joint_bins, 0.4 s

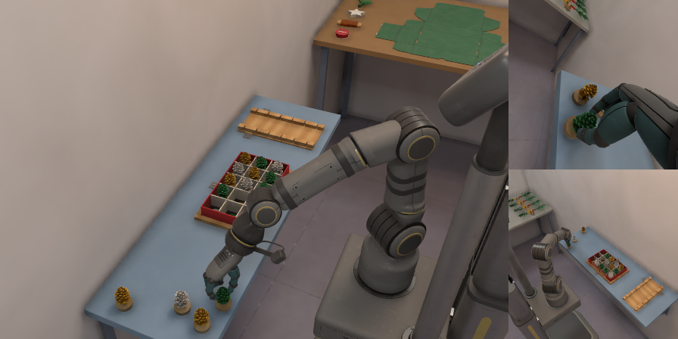R joints -48 -4 -8 122 16 27 -26, 351 288 50, 0 -1 -100, 60 80 -1, 13, tips 13 21 104, 13 56 105, 5 36 57. Torso joints 420. Base. Camera 13 876 966, 31 -69 -65, -91 -41 0

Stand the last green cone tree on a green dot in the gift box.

135 108 102 122 132 158 104 0 128 128 128 128 128 128 128 128 126 128 128 128 128
